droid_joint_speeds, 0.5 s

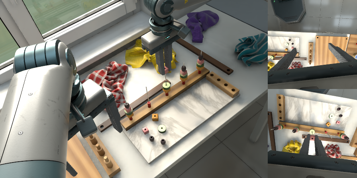R joints 106 17 -90 86 -75 95 -99, 620 -23 182, 0 0 -100, 18 98 0, 18. L joints -22 136 35 105 132 -83 36, 507 349 301, 0 0 -100, 0 100 0, 128. Torso joints 574. Camera 219 409 780, 54 -38 -76, -70 -69 -15

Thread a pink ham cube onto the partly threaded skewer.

[-0.15, 0.02, -0.07, 0.09, -0.14, -0.13, 0.05, 0.88, 0.00, 0.00, 0.00, 0.00, 0.00, 0.00, 0.00, 0.00, 0.000]
